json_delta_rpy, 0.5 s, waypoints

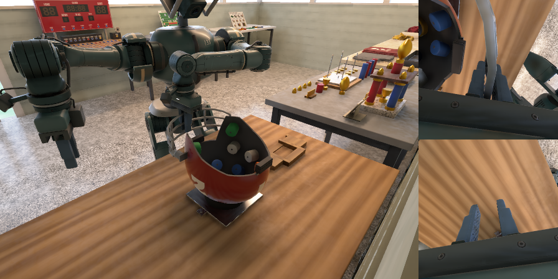R 503 -481 257, -1 -1 -100, -99 16 1, 28. L 369 -155 188, -3 1 -100, -95 -30 3, 12. Base. Camera 1020 -420 556, -75 41 -51, 48 88 0

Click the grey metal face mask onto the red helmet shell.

{"right": {"position": {"x": 0.8, "y": -0.2, "z": -0.7}, "rotation": {"roll": 0.0, "pitch": 0.1, "yaw": 0.0}}, "left": {"position": {"x": 17.4, "y": 4.5, "z": 0.1}, "rotation": {"roll": 0.0, "pitch": -0.5, "yaw": 0.4}, "grip": 0.00}, "base": {"forward": -0.2, "left": 0.0, "turn_left": 0.0}}
